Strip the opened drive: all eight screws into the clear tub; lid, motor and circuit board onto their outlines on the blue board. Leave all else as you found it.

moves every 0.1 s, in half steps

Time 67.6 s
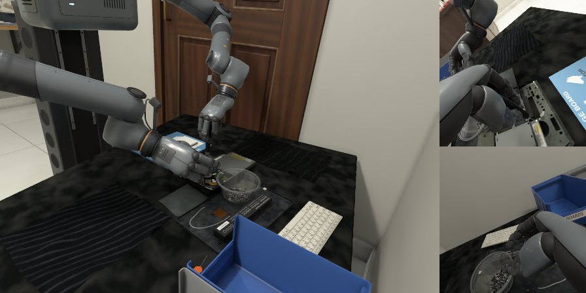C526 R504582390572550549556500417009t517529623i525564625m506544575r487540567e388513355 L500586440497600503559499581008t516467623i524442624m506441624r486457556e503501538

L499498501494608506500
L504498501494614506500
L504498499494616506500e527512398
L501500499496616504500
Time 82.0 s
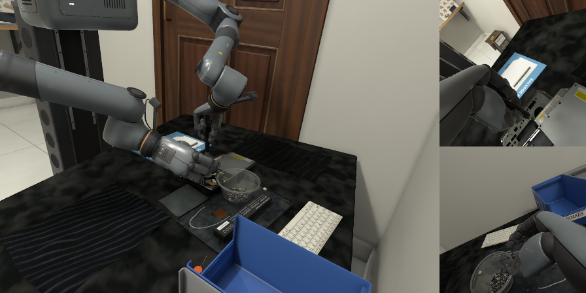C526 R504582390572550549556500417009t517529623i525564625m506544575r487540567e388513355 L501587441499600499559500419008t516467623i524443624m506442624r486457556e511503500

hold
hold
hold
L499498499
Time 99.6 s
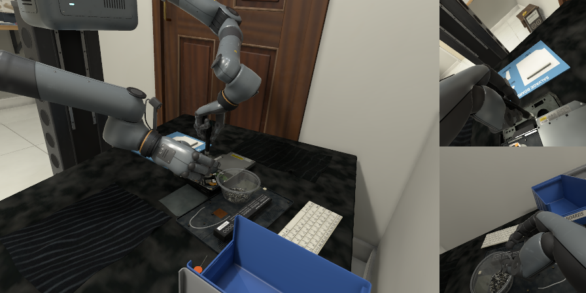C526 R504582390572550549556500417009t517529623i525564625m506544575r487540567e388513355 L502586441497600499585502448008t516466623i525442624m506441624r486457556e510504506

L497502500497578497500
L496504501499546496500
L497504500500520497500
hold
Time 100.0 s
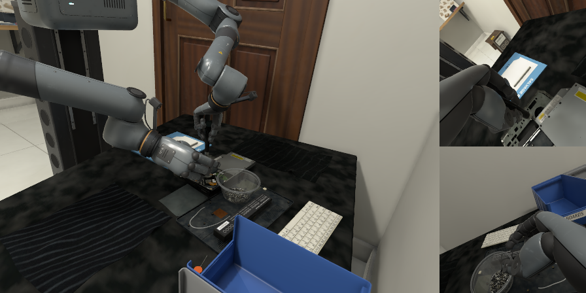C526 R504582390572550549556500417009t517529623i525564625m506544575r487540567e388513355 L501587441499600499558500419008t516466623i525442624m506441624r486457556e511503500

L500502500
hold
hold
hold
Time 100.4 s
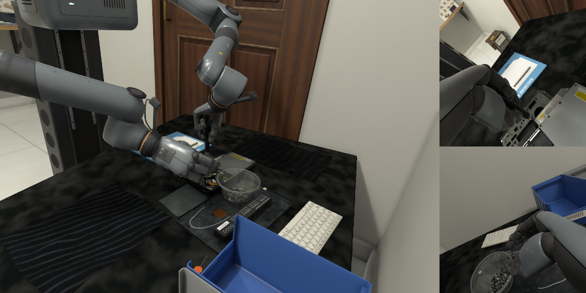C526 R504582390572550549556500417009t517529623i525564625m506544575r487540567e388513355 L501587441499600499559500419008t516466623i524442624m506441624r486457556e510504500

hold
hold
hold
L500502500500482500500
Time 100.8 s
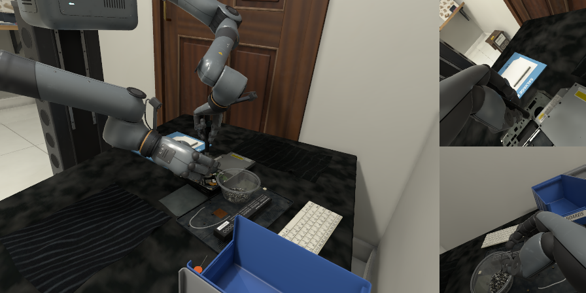C526 R504582390572550549556500417009t517529623i525564625m506544575r487540567e388513355 L501587441499600499560500420008t516466623i524442624m506441624r486457556e510504500

L500504500500458500500
L499504501500428500500
L499502501500402500500e498502562
L497502503500390500500
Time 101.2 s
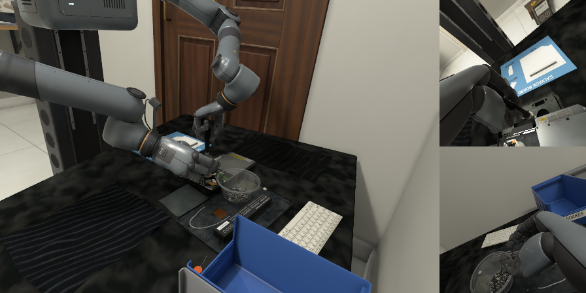C526 R504582390572550549556500417009t517529623i525564625m506544575r487540567e388513355 L501587441500600499594499467008t516466623i524442624m506441624r486457556e510505508

L497502500500390500500
L496502499499390499500
L496502499499390499500
L497502497500390500500e475482588
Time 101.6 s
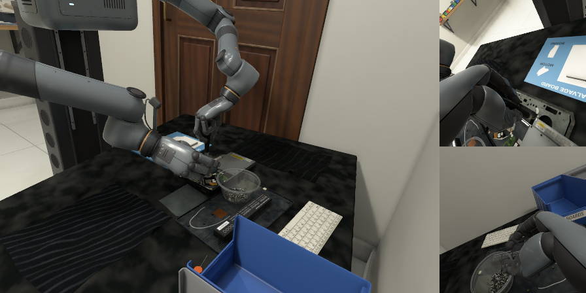C526 R504582390572550549557500418009t517529623i525564625m506544575r487540567e388513355 L500587441502600499588499547008t516466623i524442624m506441624r486457556e506504527

L497502497500390500500
L497502497499396499500
L496500496497404497500e454512564
L501502499499408499500
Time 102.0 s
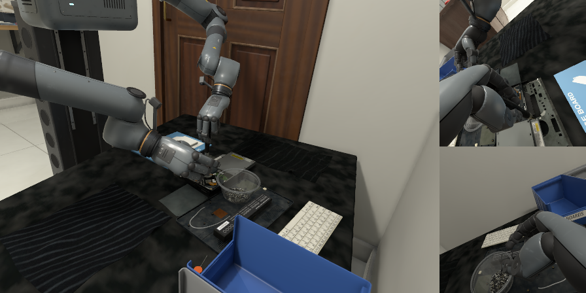C526 R504582390572550549557500418009t517529623i525564625m506544575r487540567e388513355 L500587440502600501532498595008t516466623i524442624m506441624r486457556e499502542

L504502501499408499500e410570552
L501502501497404497500
L500502503499394496500
L499502501500388497500
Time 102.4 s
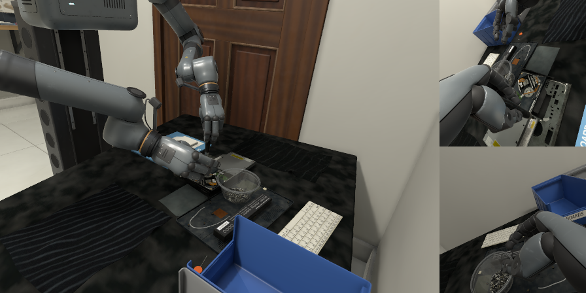C526 R504582390572550549556500417009t517529623i525564625m506544575r487540567e388513355 L500586440501600501458499591008t516466623i524442624m506441624r486457556e476521549

L499502499500386497500
L499502496501388496500
L499504496501388496500
L500504497503390497500e416550392
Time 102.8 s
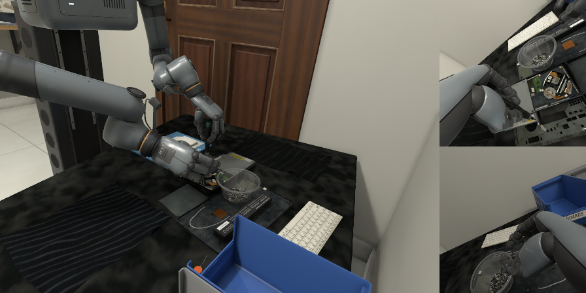C526 R504582390572550549556500417009t517529623i525564625m506544575r487540567e388513355 L501586440500600501405499530008t516466623i524442624m506441624r486457556e447540534

L499502499501392499500e459534396
L500498500501410499500e505520421
L503492500501440499500e521510450
L501490499501504501500e514498503
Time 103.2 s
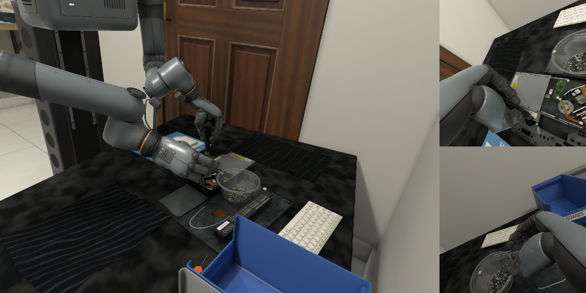C526 R504582390571550549556500417009t517529623i525564625m506544575r487540567e388513355 L501585439499600501403499477008t516466623i525442624m506441624r486457556e445545518

L496494499503570503500e525484566
L496498499501606504500
L500498500500612506500e572454604
L503498500499614507500
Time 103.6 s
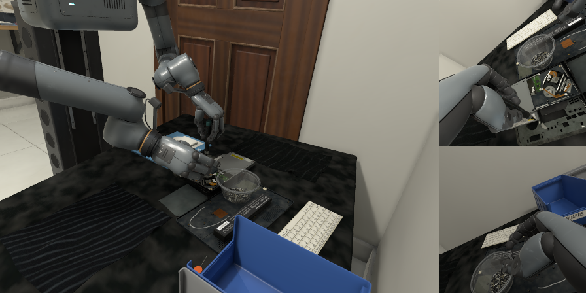C526 R504582390572550549556500417009t517529623i525564625m506544575r487540567e388513355 L500585440498600504413496549008t516466623i524442624m506441624r486457556e454539535

L503496500496616507500
L504496501494616506500e624404565
L506498506494614506500
L507496504494606506500
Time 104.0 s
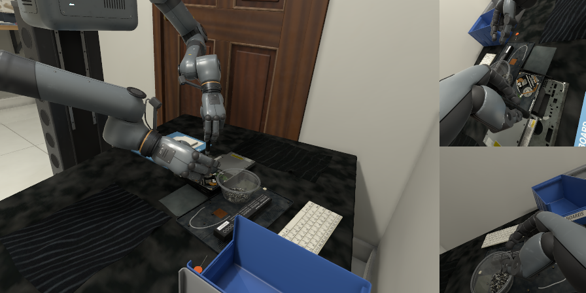C526 R504582390572550549556500417009t517529623i525564625m506544575r487540567e388513355 L501586441499600504482496598008t516466623i525442624m506441624r486457556e480519549

L504494499494598506500
L501494496496594504500
L497496494496594504500
L491496494494596506500e549482439
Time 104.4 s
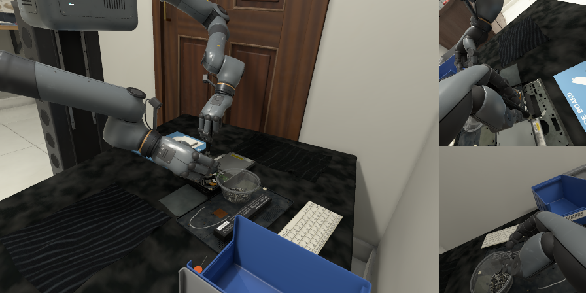C526 R504582390572550549556500417009t517529623i525564625m506544575r487540567e388513355 L500586440499600503550498587008t516466623i525442624m506441624r486457556e501502541

L496498499494604506500
L501498504494612506500
L503498503494614506500
L503500500496614504500e529504399
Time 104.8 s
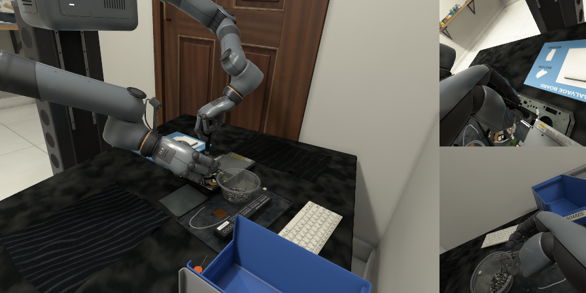C526 R504582390572550549556500417009t517529623i525564625m506544575r487540567e388513355 L501586441498600500594502533008t516466623i525442624m506441624r486457556e507504525

L503500500497616503500
L503498500497616503500
L500498500497614500500e509496419
L500500500496608499500
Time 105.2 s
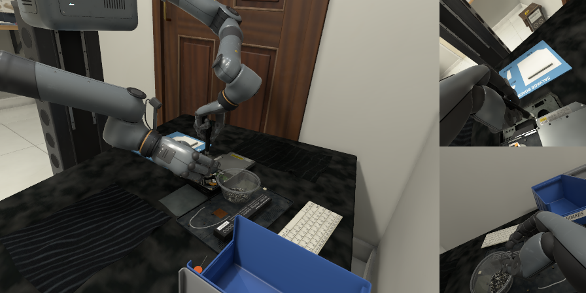C526 R504582390572550549556500417009t517529623i525564625m506544575r487540567e388513355 L501586441497600500587502450008t516466623i525442624m506441624r486457556e511504506

L497502500497582497500
L496502499499548496500t507463482i498520491m500519489
L497504500500522497500
L499504501500508500500
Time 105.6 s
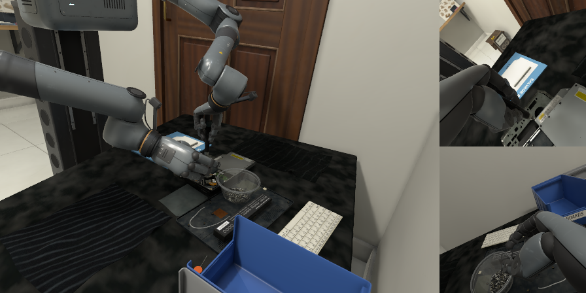C526 R504582390572550549556500417009t517529623i525564625m506544575r487540567e388513355 L501587441499600499558500419008t517466623i525442624m506442624r486457556e511503500

L500502500
hold
hold
hold
L500498500
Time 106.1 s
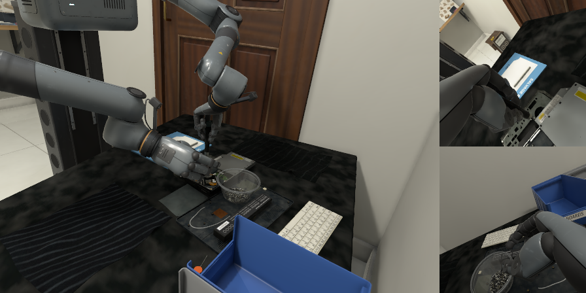C526 R504582390572550549556500417009t517529623i525564625m506544575r487540567e388513355 L501587441498600499558500419008t517466623i525442624m506442624r486457556e511503500

L501496499
L501498499
L500502500
hold
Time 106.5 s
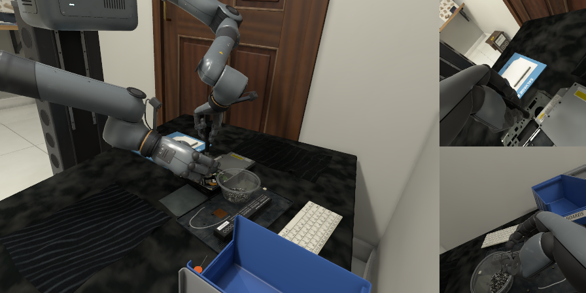C526 R504582390572550549556500417009t517529623i525564625m506544575r487540567e388513355 L501587441498600499558500419008t517466623i525442624m506442624r486457556e511503500

L500502500
hold
hold
L500500500
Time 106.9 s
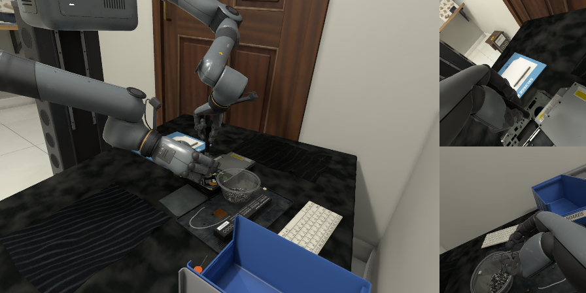C526 R504582390572550549556500417009t517529623i525564625m506544575r487540567e388513355 L501587441498600499558500419008t517466623i525442624m506442624r486457556e511504500

hold
hold
hold
hold
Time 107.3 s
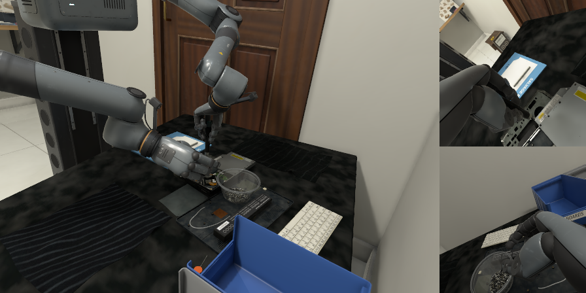C526 R504582390572550549556500417009t517529623i525564625m506544575r487540567e388513355 L501587441498600499558500419008t517466623i525442624m506442624r486457556e511504500

L500498500t505463481
L500496500
L500498500
L501502501
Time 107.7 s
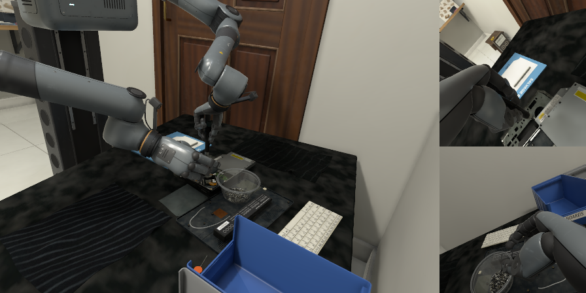C526 R504582390572550549556500417009t517529623i525564625m506544575r487540567e388513355 L501587441498600499558500419008t517466623i525442624m506441624r486457556e511503500

hold
hold
hold
L499502499500500497500
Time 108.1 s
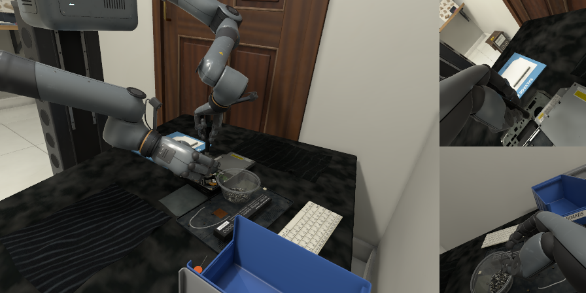C526 R504582390572550549556500417009t517529623i525564625m506544575r487540567e388513355 L501587441498600499558500419008t517466623i525442624m506441624r486457556e511504500

L499504499
hold
hold
hold
